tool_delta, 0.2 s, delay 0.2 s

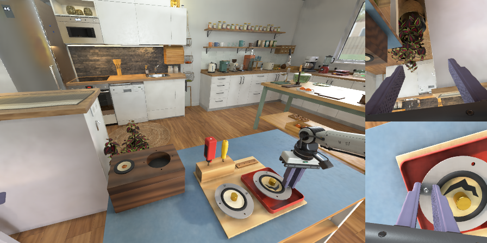R 473 536 443, 0 100 0, -100 0 9, 20. L -446 290 189, -20 64 74, -97 0 -26, 80. Base. Camera 597, 0 45 89, 100 0 0

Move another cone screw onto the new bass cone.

R500500500500500500485 B500500500
